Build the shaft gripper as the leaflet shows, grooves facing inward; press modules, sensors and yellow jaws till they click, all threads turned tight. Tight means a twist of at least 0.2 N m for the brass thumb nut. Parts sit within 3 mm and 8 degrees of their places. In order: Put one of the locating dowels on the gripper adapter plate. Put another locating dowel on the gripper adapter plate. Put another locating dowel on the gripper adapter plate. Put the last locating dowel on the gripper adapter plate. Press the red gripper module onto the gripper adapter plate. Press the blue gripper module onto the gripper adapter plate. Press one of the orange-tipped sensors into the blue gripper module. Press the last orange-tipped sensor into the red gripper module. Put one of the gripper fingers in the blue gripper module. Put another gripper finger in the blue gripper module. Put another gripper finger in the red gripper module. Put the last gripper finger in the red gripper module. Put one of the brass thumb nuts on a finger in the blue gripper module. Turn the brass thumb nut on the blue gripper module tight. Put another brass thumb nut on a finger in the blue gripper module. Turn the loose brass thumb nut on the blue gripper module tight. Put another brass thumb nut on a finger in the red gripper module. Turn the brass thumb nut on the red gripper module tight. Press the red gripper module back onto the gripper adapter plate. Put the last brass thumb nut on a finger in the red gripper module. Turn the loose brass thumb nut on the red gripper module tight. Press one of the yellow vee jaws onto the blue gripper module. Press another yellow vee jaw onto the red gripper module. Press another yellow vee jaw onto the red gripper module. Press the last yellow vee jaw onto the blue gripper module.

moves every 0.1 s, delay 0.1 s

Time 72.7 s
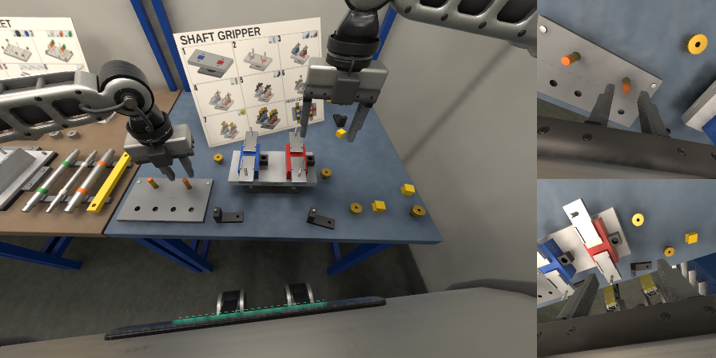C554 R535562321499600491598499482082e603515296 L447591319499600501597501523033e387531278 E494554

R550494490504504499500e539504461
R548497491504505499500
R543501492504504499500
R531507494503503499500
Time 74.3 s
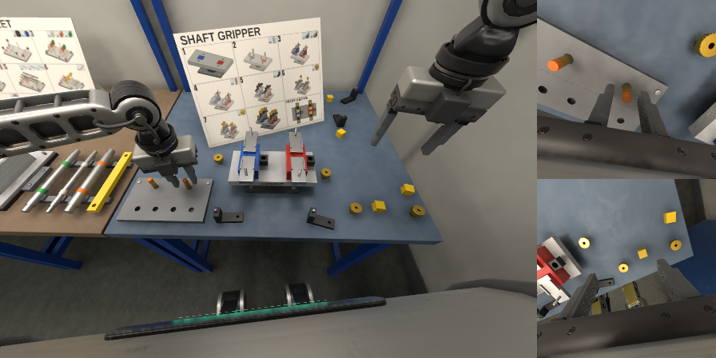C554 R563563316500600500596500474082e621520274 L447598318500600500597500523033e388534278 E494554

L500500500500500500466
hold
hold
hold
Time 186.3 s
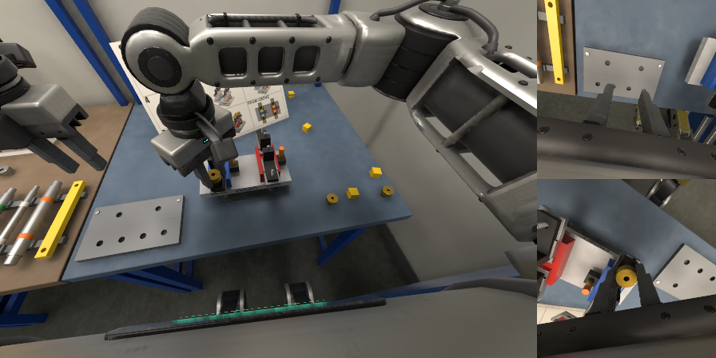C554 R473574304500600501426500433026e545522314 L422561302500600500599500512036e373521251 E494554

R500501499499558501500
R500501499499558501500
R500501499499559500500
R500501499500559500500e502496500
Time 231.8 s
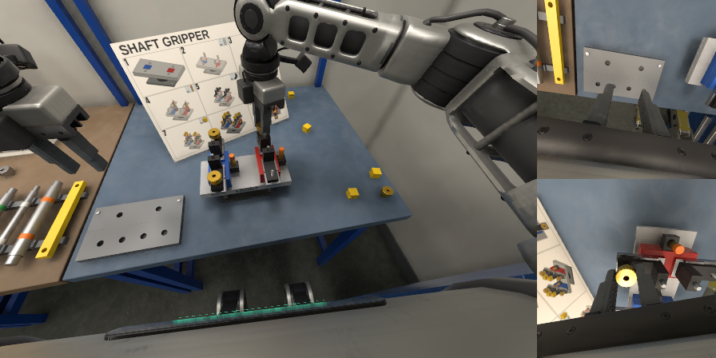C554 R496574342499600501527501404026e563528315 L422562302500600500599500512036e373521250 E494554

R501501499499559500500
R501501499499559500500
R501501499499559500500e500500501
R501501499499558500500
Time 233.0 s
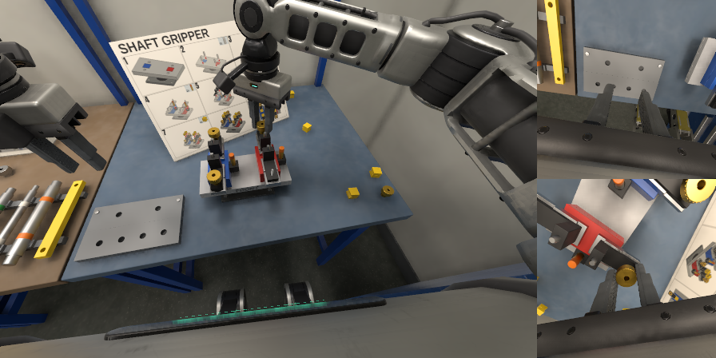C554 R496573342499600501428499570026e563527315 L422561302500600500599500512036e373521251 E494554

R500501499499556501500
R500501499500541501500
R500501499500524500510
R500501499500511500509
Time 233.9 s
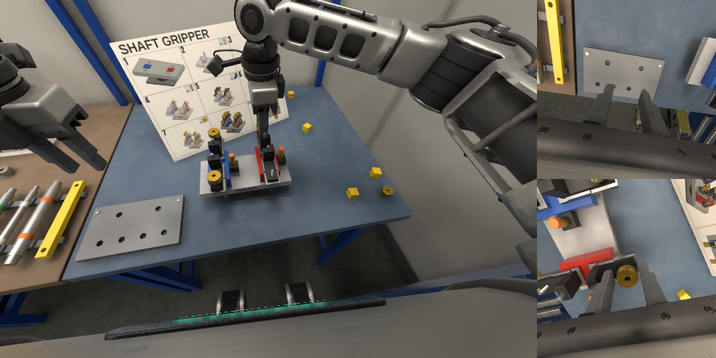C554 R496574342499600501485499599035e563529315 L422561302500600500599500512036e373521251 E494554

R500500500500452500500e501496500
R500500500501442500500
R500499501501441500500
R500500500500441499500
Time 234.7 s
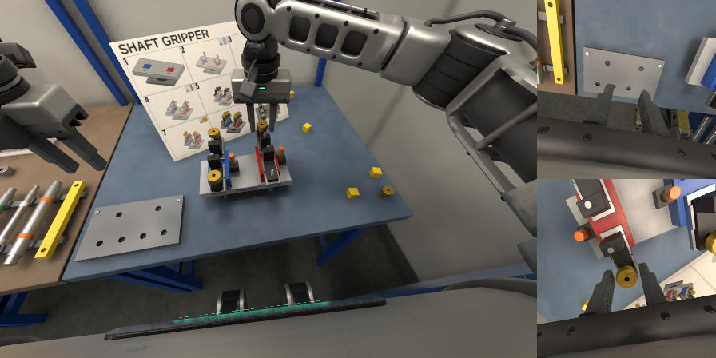C554 R496574342499600501403499476035e563527315 L422561302500600500599500512036e373521251 E494554

R500500500501441499500
R500500500501442500500e502498500
R500500500500442500500
R500500500500441499500
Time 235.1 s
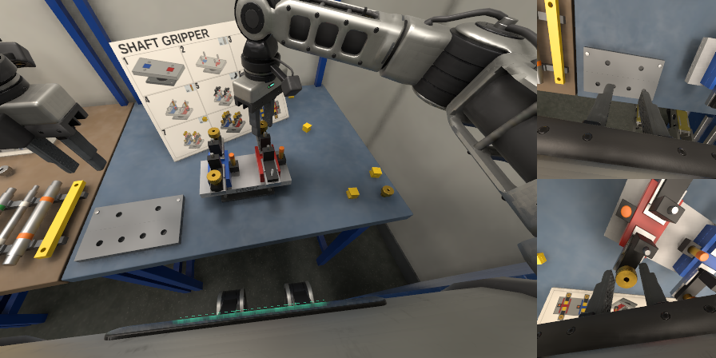C554 R496574342499600500455500411035e563527315 L422561302500600500599500512036e373521251 E494554

R500500500501441499500
R500500500501441500500e501498501
R500500500500441500500
R500500500501441500500
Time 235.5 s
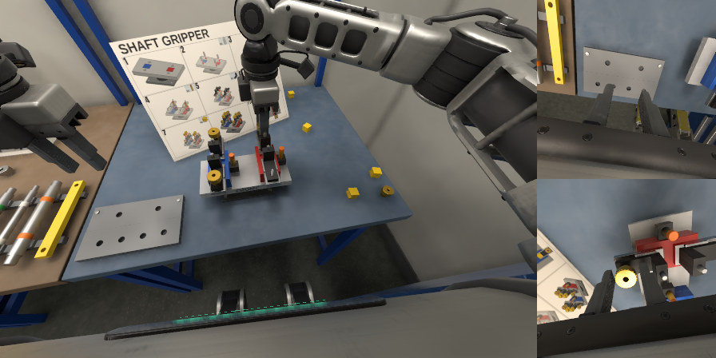C554 R496574342499600501530501405035e563527315 L422561302500600500599500512036e373521251 E494554

R500500500501441500500
R500500500501442500500e500498501
R500500500501442499500
R500500500501441499500
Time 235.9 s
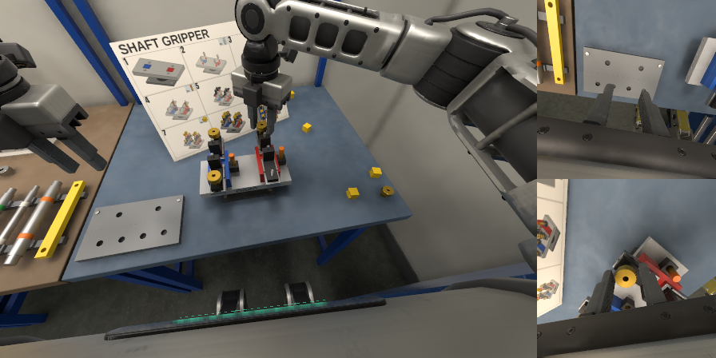C554 R496574342499600501596501472035e563527315 L422561302500600500599500512036e373521251 E494554

R500500500500441500500
R500500500500441500500e500498501
R500500500501444500500
R500500500501459500500
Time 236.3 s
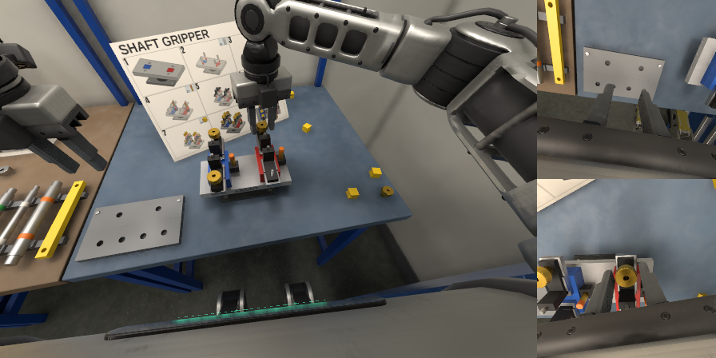C554 R496574342499600501584501554035e563527315 L422562302500600500599500512036e373521251 E494554

R500500500500476500465
R500500500500489500500
hold
hold
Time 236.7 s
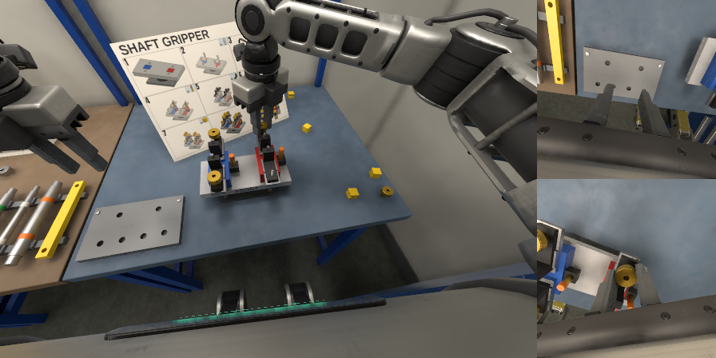C554 R496574342499600501570500572026e563527315 L422562302500600500599500512036e373521250 E494554

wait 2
R500500500500524500500
R500500500499548500500e499498501
R500500500499558500500
R500500500499559500500
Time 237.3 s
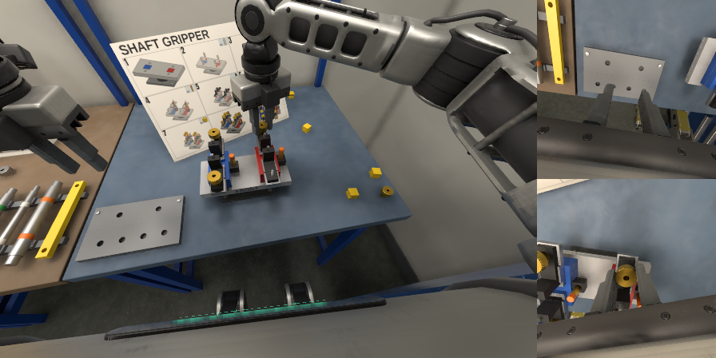C554 R496574342499600501590501544026e563527315 L422562302500600500599500512036e373521250 E494554

R500500500499559501500
R500500500499559501500e501499500
R500500500500559501500
R501500500500559501500
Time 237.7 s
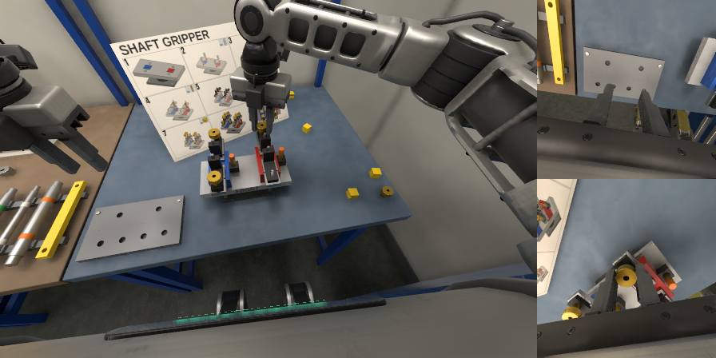C554 R496575342499600501586501450026e563527315 L422562302500600500599500512036e373521250 E494554

R501500500499559501500e501500500 Le500500499
R501500500499559501500
R501500500499559500500
R501500500499559500500
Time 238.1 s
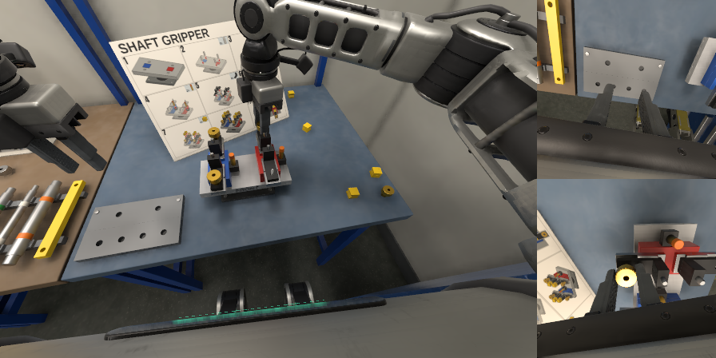C554 R496573342499600501517501401026e563526315 L422561302500600500599500512036e373520250 E494554

R501500499499559500500e501499500
R501500499499559500500 Le500503501
R501500499499559501500
R501500499499559501500
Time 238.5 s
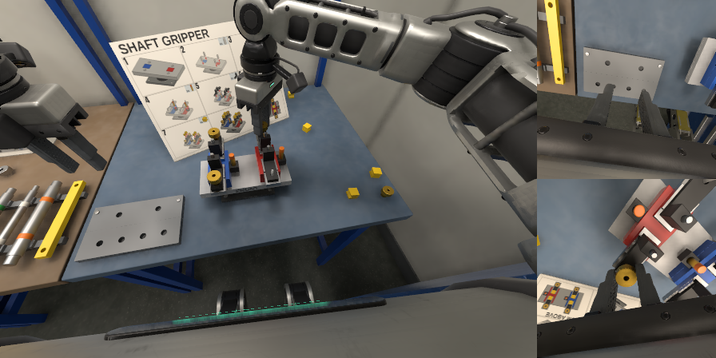C554 R496574342499600501435501424026e563527315 L422561302500600500599500512036e373521250 E494554

R501500498499559501500e501500500
R501500498498559501500
R501500498498558501500
R500500498499558501500
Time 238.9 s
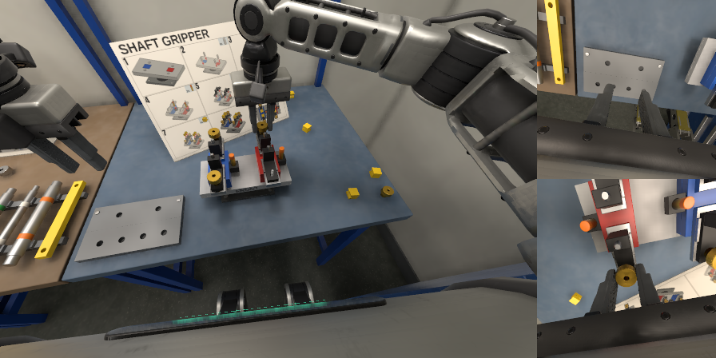C554 R496574342499600501400499490026e563527315 L422562302500600500599500512036e373521250 E494554

R500500498499559501500e501500500
R500500498499559501500
R500500498499559501500
R500500499499556501500
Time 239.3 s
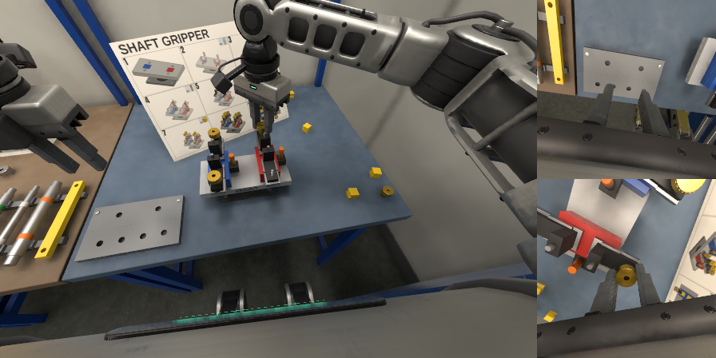C554 R496574342500600501428499570026e563528315 L422562302500600500599500512036e373521250 E494554

R499500499499541501500e501498500
R499500499500524501510
R499500499500511501509
hold
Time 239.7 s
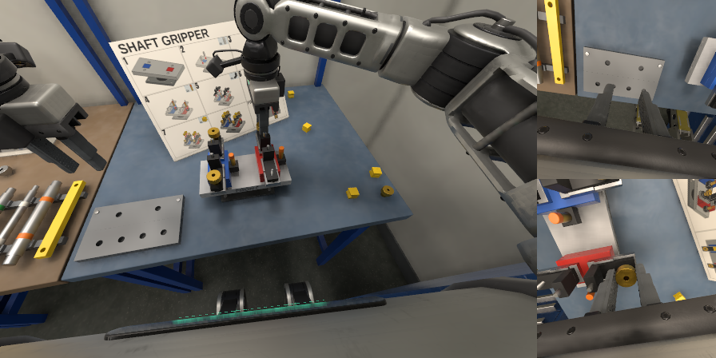C554 R496574342499600501484499599035e563527315 L422561302500600500599500512036e373521250 E494554

R501500500500500500500
hold
R500500500
hold
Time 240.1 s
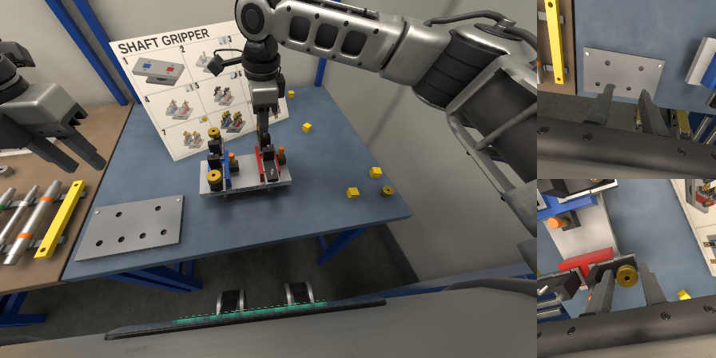C554 R496574342499600501485499599035e563527315 L422561302500600500599500512036e373521251 E494554

hold
R500500500500476500500
R500500500500452500500
R500500500501442499500
R500500500501441499500
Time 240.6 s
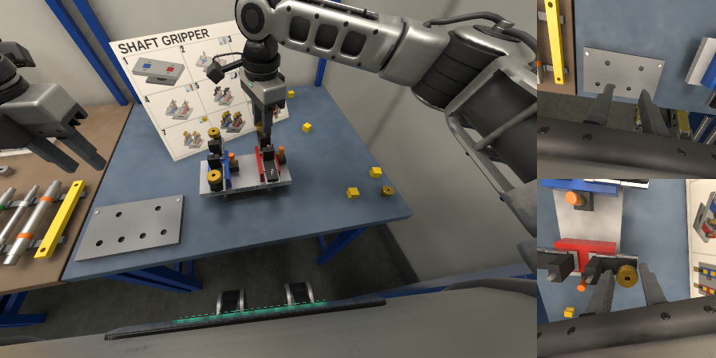C554 R496574342499600501435499576035e563528315 L422561302500600500599500512036e373521251 E494554

R500500500500441500500e501497500
R500500500500441500500
R500500500501441500500
R500500500501441500500
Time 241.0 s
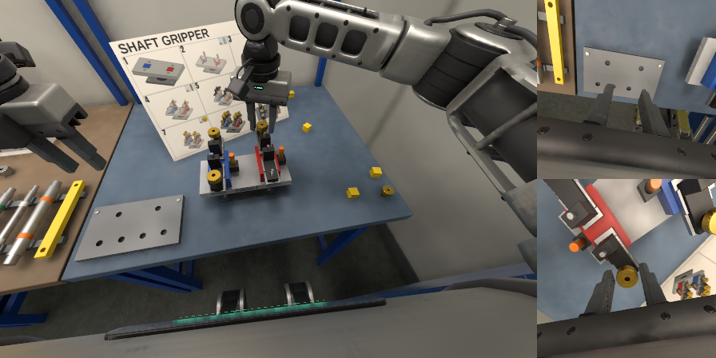C554 R496574342499600501400499498035e563527315 L422561302500600500599500512036e373521251 E494554

R500500500501441499500e501497500
R500500500501441499500
R500500500500441499500
R500500500500442500500
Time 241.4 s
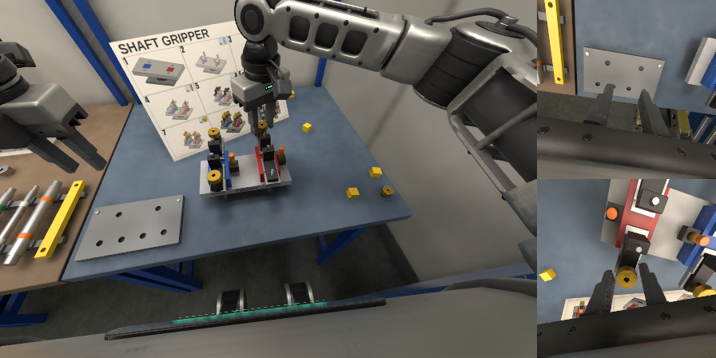C554 R496574342499600501429500429035e563527315 L422561302500600500599500512036e373521251 E494554

R500500500500442500500e500498501
R500500500501441500500
R500500500501441500500
R500500500501441499500
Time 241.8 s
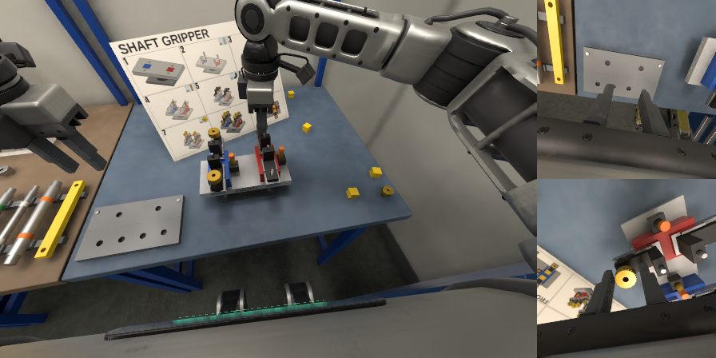C554 R496574342499600500509501400035e563527315 L422561302500600500599500512036e373521251 E494554

R500500500501441499500e499498501
R500500500501441500500
R500500500500442500500
R500500500500442500500e500499501
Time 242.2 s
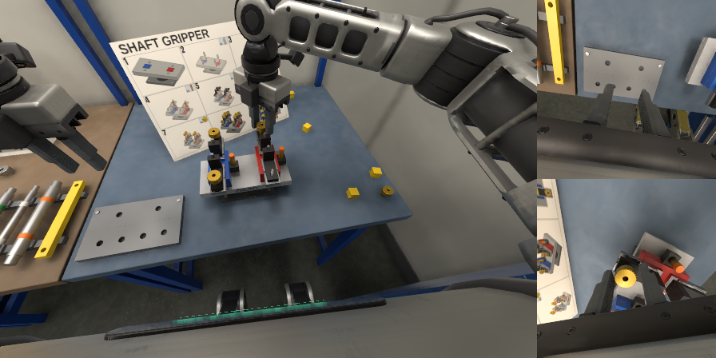C554 R496574342499600500588501452035e563527315 L422561302500600500599500512036e373521251 E494554

R499500500501441500500
R500500501501441500500
R500500500501441499500e500499501
R500500500501444499500
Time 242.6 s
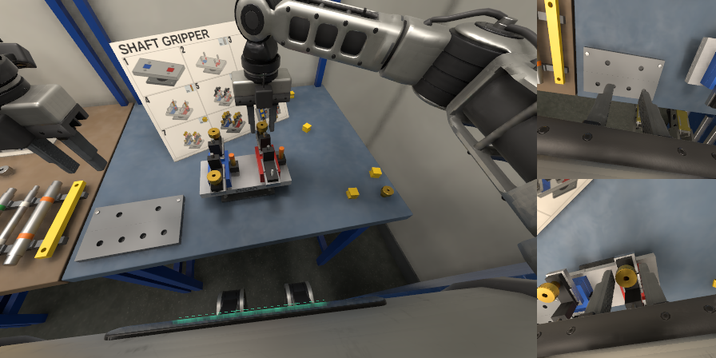C554 R496574342499600501593500536035e563527315 L422561302500600500599500512036e373521250 E494554

R500500500500459500500
R500500500500476500465
R500500500500489500500
hold
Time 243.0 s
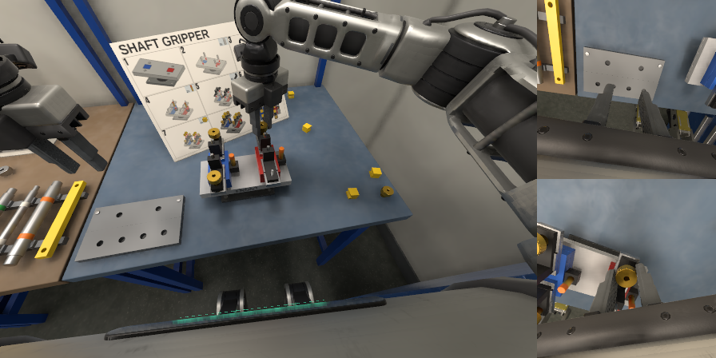C554 R496574342499600501570500572026e563527315 L422562302500600500599500512036e373521250 E494554

hold
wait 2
R500500500500524500500e501498501
R500500500500549501500
R500500500499558501500
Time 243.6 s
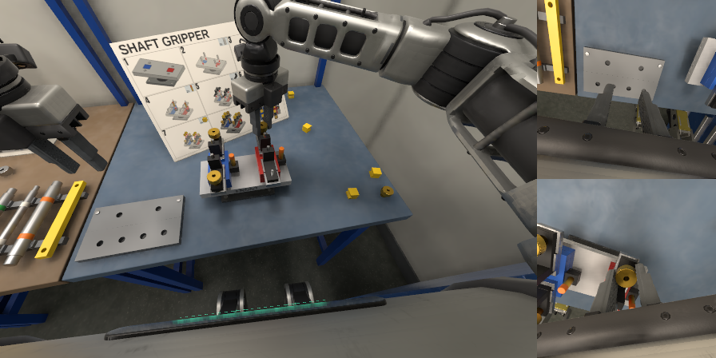C554 R496574342499600501579500562026e563527315 L422562302500600500599500512036e373521250 E494554

R500500500499558501500e501500500
R500500500499559501500
R500500500499559501500
R500500500499559501500e501500500
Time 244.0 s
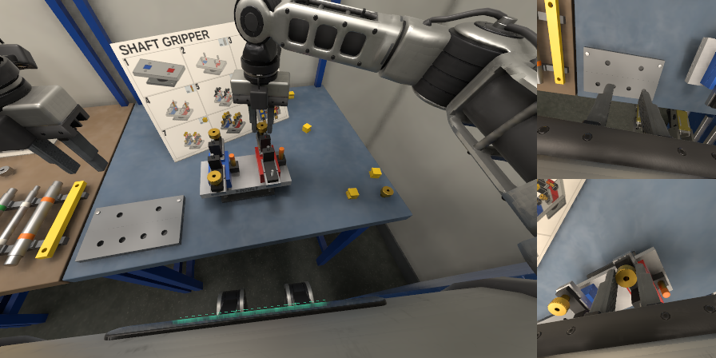C554 R496575342499600501598501480026e563527315 L422562302500600500599500512036e373521250 E494554

R500500500499559501500
R501500500500559501500
R501500500500559500500e502500500
R501500500499559500500
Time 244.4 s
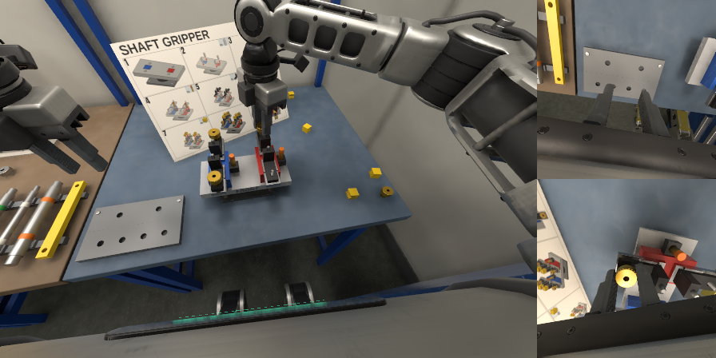C554 R496575342499600501538501408026e563527315 L422562302500600500599500512036e373521250 E494554

R501500499499559501500
R501500499499559501500e501499501
R501500499499559500500
R501500499499559500500
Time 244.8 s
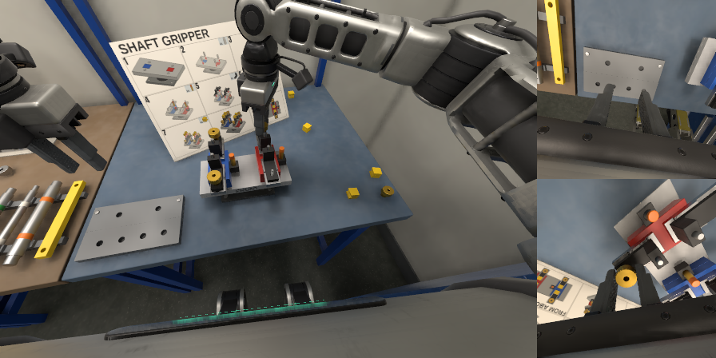C554 R496574342499600501453500412026e563527315 L422561302500600500599500512036e373521250 E494554

R501500499499559500500
R501500499499558501500
R501500499498558501500e501500500
R500500499498559501500
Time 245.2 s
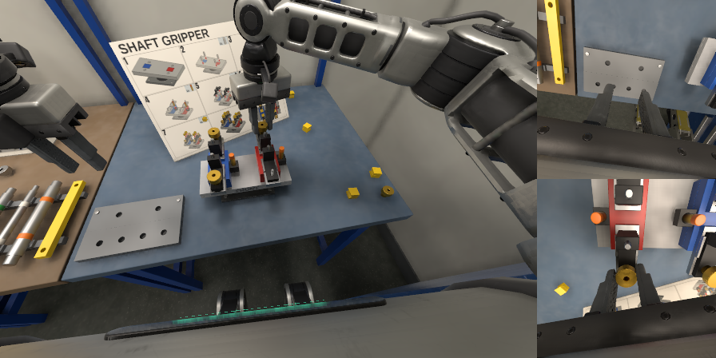C554 R496574342499600502402500479026e563528315 L422561302500600500599500512036e373521250 E494554

R500500499499559501500
R500500499499559501500e501500500
R500500499499559501500
R500500499500559501500
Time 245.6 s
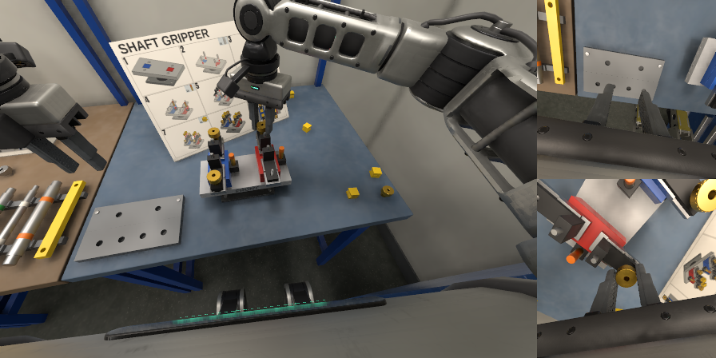C554 R496574342500600501415499552026e563528315 L422561302500600500599500512036e373521250 E494554

R500500499500556501500
R500500499500541501500
R500500499500524501510
R500500499500511500509
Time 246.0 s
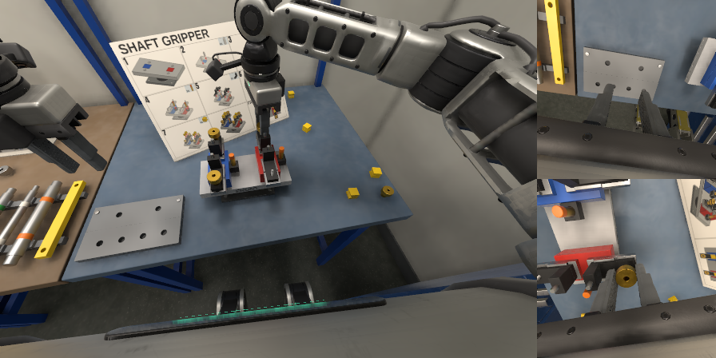C554 R496574342499600501475499597026e563529315 L422561302500600500599500512036e373521250 E494554

Re501496500
hold
hold
hold
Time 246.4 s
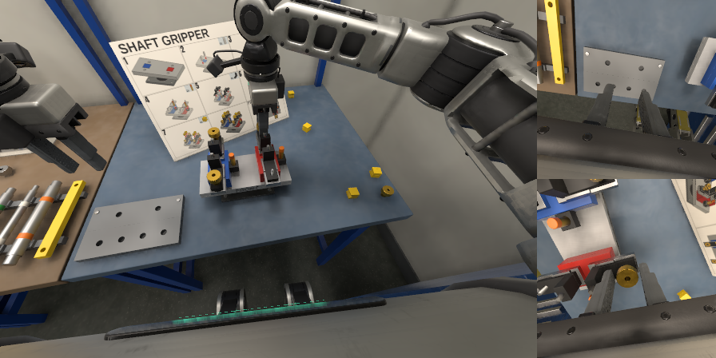C554 R496574342500600501485499599035e563528315 L422561302500600500599500512036e373521250 E494554

R500500500500476500500
R500500500500452500500
R500500500500442500500
R500500500501441500500e501498500
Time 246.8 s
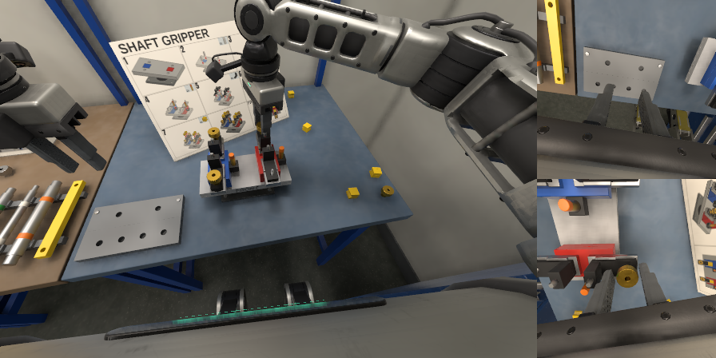C554 R496574342499600500443499582035e563528315 L422561302500600500599500512036e373521251 E494554

R500500500501441500500
R500500500501441500500
R500501500500441499500
R500500500500441499500e500497500
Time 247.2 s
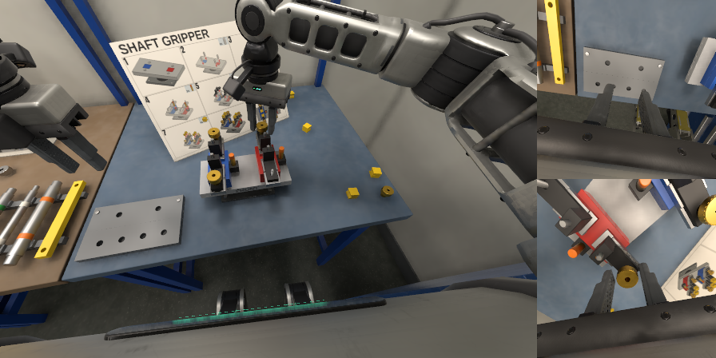C554 R496574342499600501400499509035e563528315 L422561302500600500599500512036e373521251 E494554

R499500500501441500500
R500500500501442500500
R500500500500442499500
R500500500500441499500e500497500
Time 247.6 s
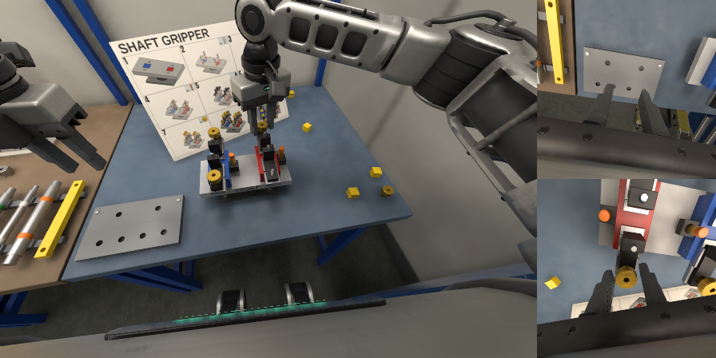C554 R496574342499600501422500438035e563527315 L422561302500600500599500512036e373521251 E494554

R500500500501441500500
R500500500501441500500
R500500500501441500500
R500500500500441499500e501498500
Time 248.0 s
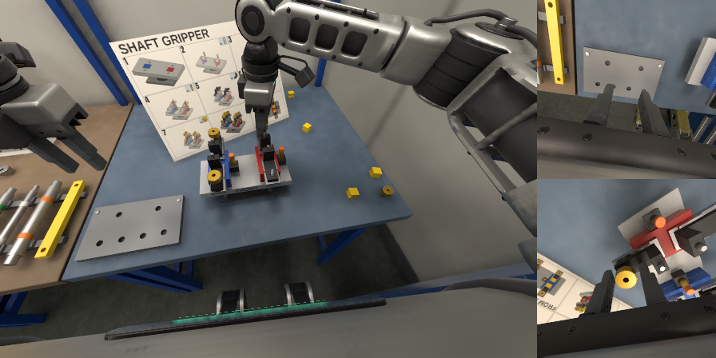C554 R496574342499600501509501400035e563527315 L422561302500600500599500512036e373521251 E494554

R500500500500441499500
R499500500501441500500
R500500500501442500500
R501500500501442500500e501498501
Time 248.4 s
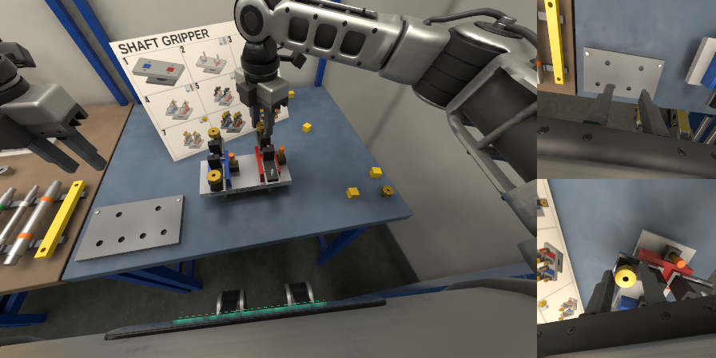C554 R496574342499600501582501443035e563527315 L422561302500600500599500512036e373521251 E494554

R500500500500441500500
R500500500501441500500
R500500500501441500500e500499501
R500500500501444499500
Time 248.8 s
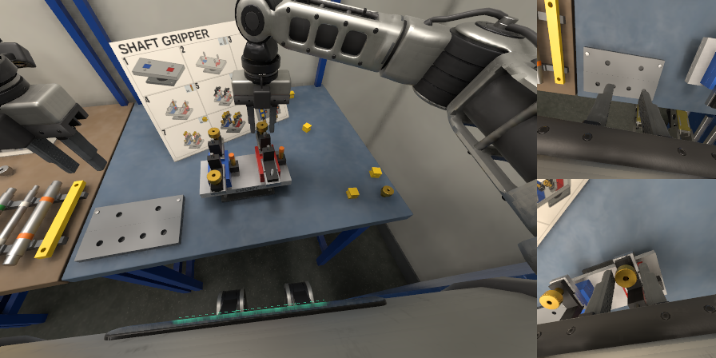C554 R496574342499600500599501515035e563527315 L422561302500600500599500512036e373521251 E494554

R500499500500459499500
R500500500500476500465
R500500501500489501500
hold
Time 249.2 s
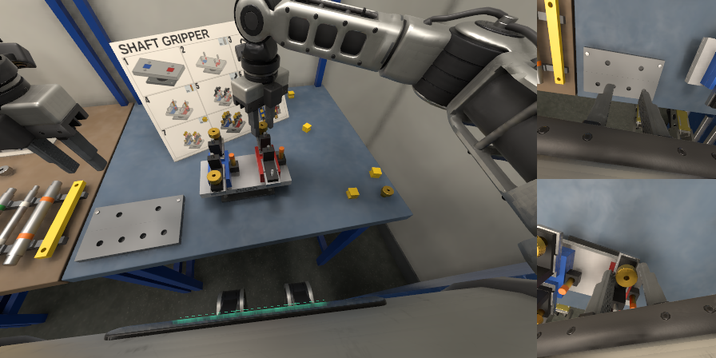C554 R496574342499600500572500570034e563527315 L422561302500600500599500512036e373521250 E494554

R499500500500500500500
hold
hold
R500500500500524500500
R500500500500549500500e500499501
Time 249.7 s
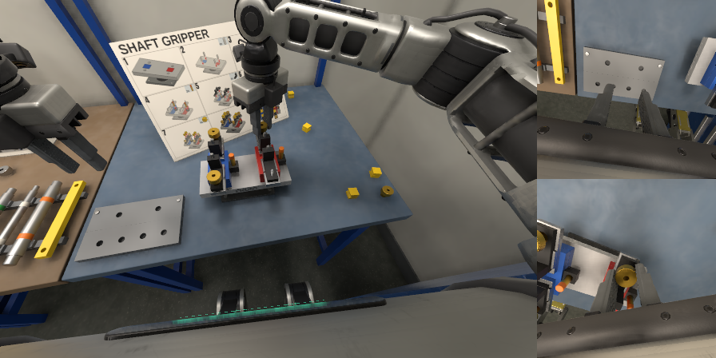C554 R496574342499600501572500569026e563527315 L422561302500600500599500512036e373521250 E494554

R500500500499558501500
R500500500499558501500e500499501
R500500500499559501500
R500500500499559501500
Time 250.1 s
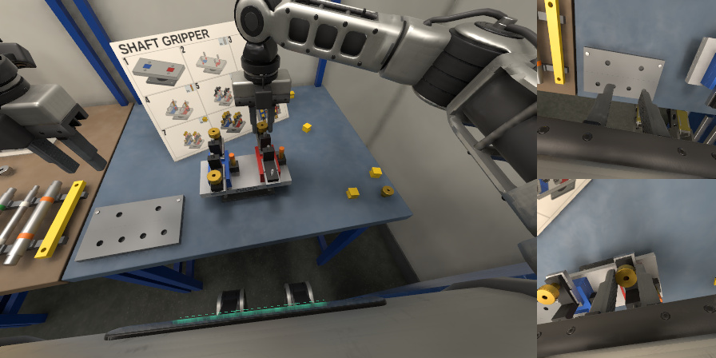C554 R496574342499600501600501502026e563527315 L422561302500600500599500512036e373521250 E494554

R500500500499559501500e501500501
R501500500500559501500
R501500500500559500500
R501500500499559500500
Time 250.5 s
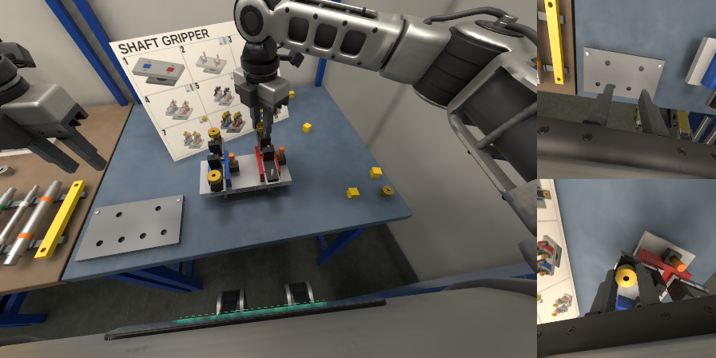C554 R496574342499600501566501425026e563527315 L422561302500600500599500512036e373521250 E494554

R501500500499559501500e502499500
R501500500499559501500
R501500499499559500500
R501500499499559500500
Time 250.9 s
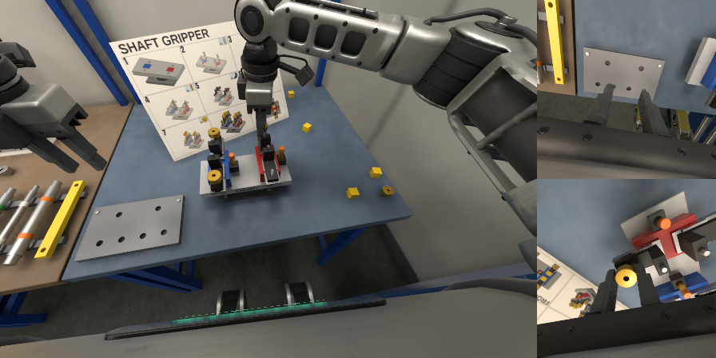C554 R496574342499600501474501404026e563527315 L422561302500600500599500512036e373521250 E494554

R501500499499559500500e501499500
R501500499499559501500
R501500498498559501500
R501500498498559501500
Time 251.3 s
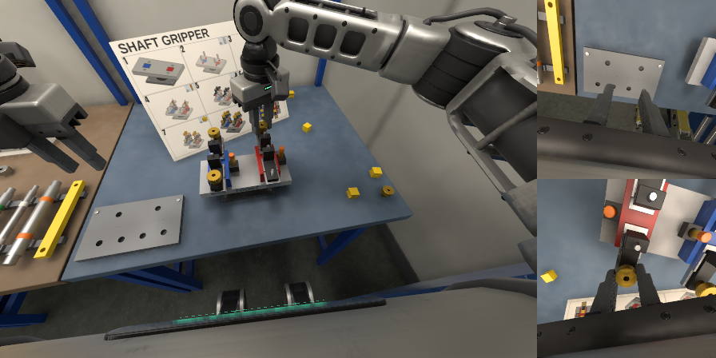C554 R496574342499600502414500449026e563527315 L422561302500600500599500512036e373521250 E494554

R501500498499558501500e501501500
R500500498499558501500
R500500498499559501500
R500500498499559501500e501500500
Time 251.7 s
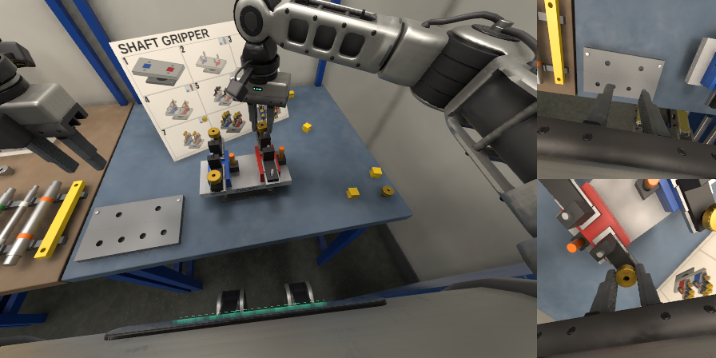C554 R496574342500600501410499543026e563528315 L422561302500600500599500512036e373521250 E494554

R500500498499559501500
R500500498499556501500
R499500499500541501500
R499500499500524501510
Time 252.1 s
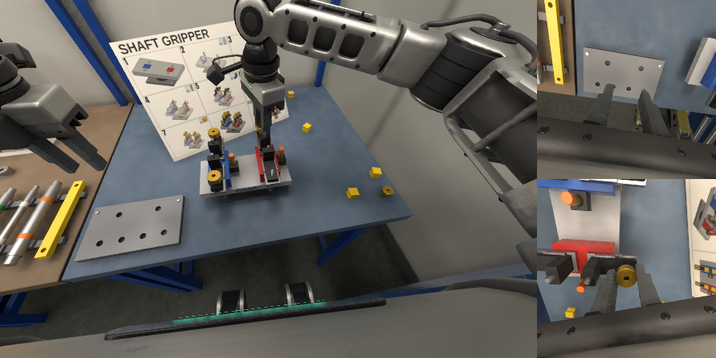C554 R496575342500600501471499596026e563529315 L422561302500600500599500512036e373521250 E494554

R499500499500511501509
hold
hold
hold
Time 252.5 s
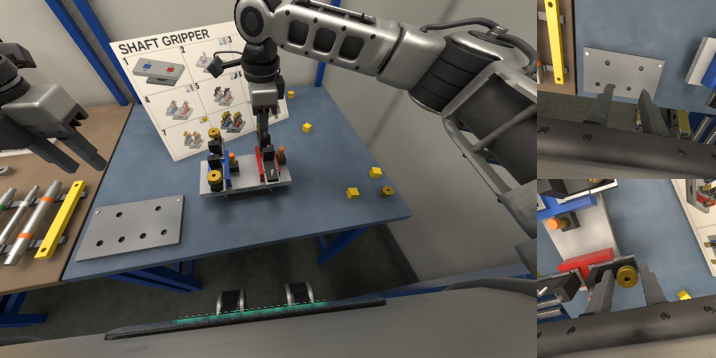C554 R496575342499600501485499599035e563529315 L422561302500600500599500512036e373521250 E494554

hold
R500500500500476500500e501496500
R500500500500451500500
R500500500501442499500
R500500500501441499500
